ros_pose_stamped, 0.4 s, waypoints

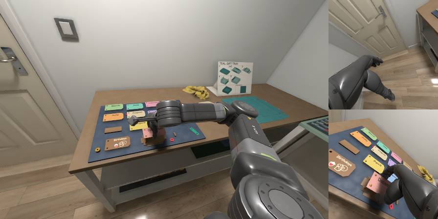R 432 -252 70, 2 0 -100, 94 -34 1, 53, tips 15 13 124, 24 81 125, 6 81 125, -10 43 56, -22 41 51. L 404 450 289, 0 0 -100, -100 0 0, 96, tips 15 12 123, 21 -106 124, 4 -106 125, -13 -107 122, -28 -104 102. Base. Head -38 30. Camera 151 -54 471, 59 -53 -61, -60 -79 11
right_pose: {position: {x: 0.4315, y: -0.2520, z: 0.0702}, orientation: {x: 0.818, y: 0.575, z: 0.006, w: 0.005}}
right_gripper: {position: 0.0529}
right_thumb: {thumb_x: 0.0152, thumb_y: 0.0131, thumb_z: 0.1243}
right_index: {index_x: 0.0240, index_y: 0.0810, index_z: 0.1254}
right_middle: {middle_x: 0.0065, middle_y: 0.0810, middle_z: 0.1252}
right_ring: {ring_x: -0.0100, ring_y: 0.0427, ring_z: 0.0560}
right_little: {little_x: -0.0218, little_y: 0.0414, little_z: 0.0509}
left_pose: {position: {x: 0.4042, y: 0.4500, z: 0.2886}, orientation: {x: 0.707, y: -0.707, z: 0.000, w: 0.001}}
left_gripper: {position: 0.0960}
left_thumb: {thumb_x: 0.0151, thumb_y: 0.0120, thumb_z: 0.1231}
left_index: {index_x: 0.0211, index_y: -0.1057, index_z: 0.1242}
left_middle: {middle_x: 0.0040, middle_y: -0.1062, middle_z: 0.1253}
left_ring: {ring_x: -0.0125, ring_y: -0.1069, ring_z: 0.1215}
left_little: {little_x: -0.0281, little_y: -0.1044, little_z: 0.1022}
base: {forward: 0.0000, left: 0.0000, turn_left: 0.000}
head: {pan: -0.658, tilt: 0.527}

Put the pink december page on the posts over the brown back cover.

right_pose: {position: {x: 0.4313, y: -0.2520, z: 0.0642}, orientation: {x: 0.818, y: 0.575, z: 0.008, w: 0.004}}
right_gripper: {position: 0.0385}
right_thumb: {thumb_x: 0.0163, thumb_y: 0.0310, thumb_z: 0.1224}
right_index: {index_x: 0.0234, index_y: 0.0718, index_z: 0.1247}
right_middle: {middle_x: 0.0061, middle_y: 0.0717, middle_z: 0.1234}
right_ring: {ring_x: -0.0104, ring_y: 0.0421, ring_z: 0.0563}
right_little: {little_x: -0.0214, little_y: 0.0414, little_z: 0.0508}
left_pose: {position: {x: 0.4043, y: 0.4501, z: 0.2885}, orientation: {x: 0.707, y: -0.707, z: 0.000, w: 0.002}}
